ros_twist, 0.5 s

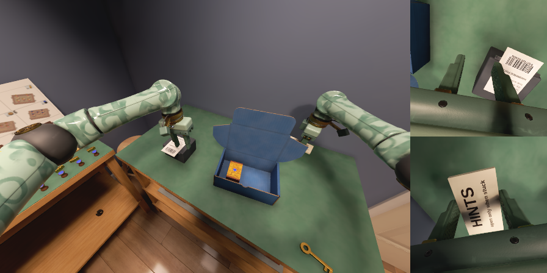R 591 -454 93, 1 0 -100, -72 70 -1, 58. L 547 79 148, -6 -13 -99, 37 92 -14, 40. Base. Camera 164 -2 542, 74 -2 -68, -2 -100 0

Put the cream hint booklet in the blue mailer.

right_twist: {linear: {x: -0.001, y: 0.000, z: 0.047}, angular: {x: 0.00, y: 0.00, z: 0.00}}
right_gripper: {position: 0.053}
left_twist: {linear: {x: 0.000, y: 0.000, z: 0.000}, angular: {x: 0.00, y: 0.00, z: 0.00}}
left_gripper: {position: 0.040}
cmd_vel: {linear: {x: 0.000, y: 0.000}, angular: {z: 0.000}}
